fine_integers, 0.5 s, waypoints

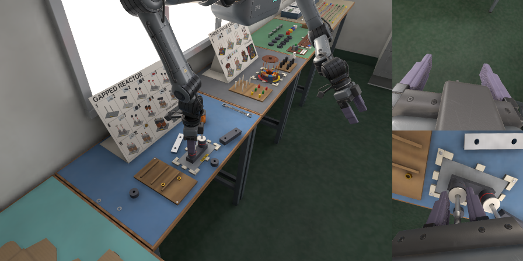R 138 -506 83, 0 0 -100, -62 79 0, 33. L 563 0 175, 71 1 -71, 0 -100 0, 94. Base. Camera 647 -1016 799, -52 54 -66, 73 68 -1
13752,-50552,8271,10282,-29681,26,3319,56309,18,17466,-28991,-15,-11965,9400,0,0,0

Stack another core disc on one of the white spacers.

13715,-50569,7923,10283,-29678,27,4819,56308,11,17482,-28992,-14,-11970,9400,5,1,0
